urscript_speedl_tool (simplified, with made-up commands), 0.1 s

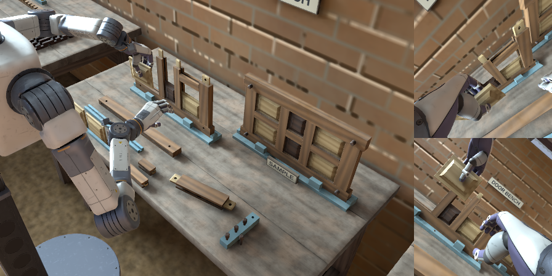R -161 946 1191, 46 68 57, 39 -73 56, 46, tips 15 16 124, 21 77 126, 4 77 125, -13 77 121, -28 79 110. L -231 848 1332, 0 100 0, -76 0 -65, 12, tips 16 -32 124, 21 -60 125, 4 -58 125, -12 -56 122, -28 -56 109. Base. Camera 1098, 0 66 75, 100 -1 0

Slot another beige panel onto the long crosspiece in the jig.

right: speedl(in_tool([-0.010, -0.129, -0.019, 0.73, 0.05, 0.04]), a=5)
right: rq_move(132)
right: set_thumb([0.000, 0.000, 0.000])
right: set_index([0.000, 0.000, 0.000])
right: set_middle([0.000, 0.000, 0.000])
right: set_ring([0.000, 0.000, 0.000])
right: set_little([0.000, 0.000, 0.000])
left: speedl(in_tool([0.157, -0.120, -0.130, 0.00, 0.00, 0.00]), a=5)
left: rq_move(255)
left: set_thumb([-0.011, -0.001, -0.002])
left: set_index([0.000, 0.000, 0.000])
left: set_middle([0.000, 0.000, 0.000])
left: set_ring([0.000, 0.000, 0.000])
left: set_little([0.000, 0.000, 0.000])
set_base([0.000, 0.000, 0.00])
